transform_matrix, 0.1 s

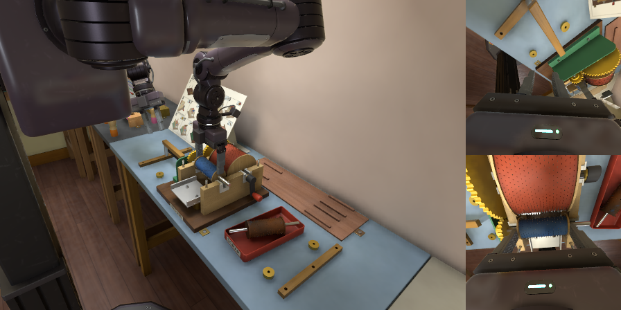R 371 -3 1003, 0 0 -100, -1 -100 0, 101. L 321 257 1027, 0 -48 -88, 72 -61 33, 34. Base. Camera -41 -610 1444, 55 67 -49, 78 -62 4
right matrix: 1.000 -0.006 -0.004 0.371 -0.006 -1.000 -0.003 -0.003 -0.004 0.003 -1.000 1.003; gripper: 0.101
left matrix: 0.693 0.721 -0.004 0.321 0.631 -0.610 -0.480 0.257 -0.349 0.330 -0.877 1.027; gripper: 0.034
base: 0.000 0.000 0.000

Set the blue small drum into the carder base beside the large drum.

right matrix: 1.000 -0.006 -0.003 0.370 -0.006 -1.000 -0.001 -0.003 -0.003 0.001 -1.000 0.992; gripper: 0.084
left matrix: 0.841 0.541 -0.009 0.307 0.505 -0.791 -0.344 0.289 -0.194 0.285 -0.939 1.006
